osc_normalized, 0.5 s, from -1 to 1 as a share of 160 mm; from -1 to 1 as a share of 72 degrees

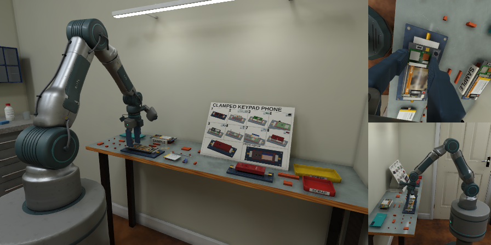R 553 85 51, 16 7 -98, 99 -4 16, 45. Base. Camera -331 -626 405, 88 42 -22, 43 -90 1

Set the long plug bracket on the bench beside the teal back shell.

[-0.001, 0.008, -0.064, -0.011, -0.001, 0.010, 0.00, 0.000, 0.000, 0.000]
